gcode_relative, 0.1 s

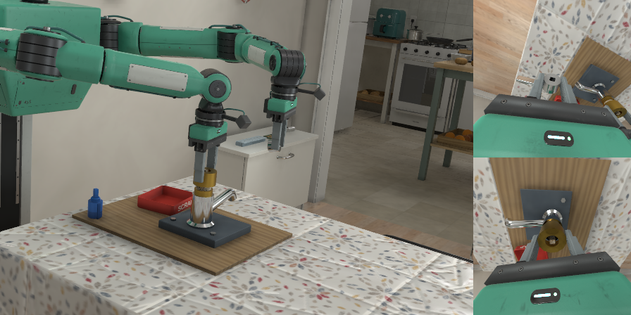R 707 1 155, 0 0 -100, 25 -97 0, 54. L 738 255 201, 0 0 -100, 29 -96 0, 33. Base. Camera 1608 -1142 595, -56 79 -26, 79 60 10

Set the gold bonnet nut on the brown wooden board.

T1 G91 G1 X-1.1 Y-1.9 Z16.1 A0.0 B0.0 C0.0 S43.6
T2 G91 G1 X0.0 Y0.0 Z0.0 A0.0 B0.0 C0.0 S0.0
